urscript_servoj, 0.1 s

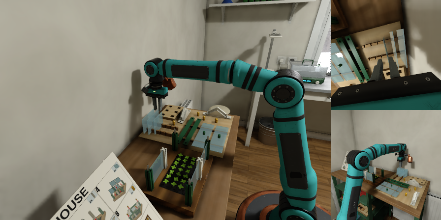R joints 10 13 79 0 88 85, 780 -130 153, -1 1 -100, 100 -9 -1, 18. Camera 424 697 620, 31 -83 -47, -94 -33 -4
servoj([0.1810, 0.2269, 1.3865, 0.0061, 1.5306, 1.4846])
rq_move(214)

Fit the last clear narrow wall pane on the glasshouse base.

servoj([0.1813, 0.2275, 1.3905, 0.0042, 1.5229, 1.4850])
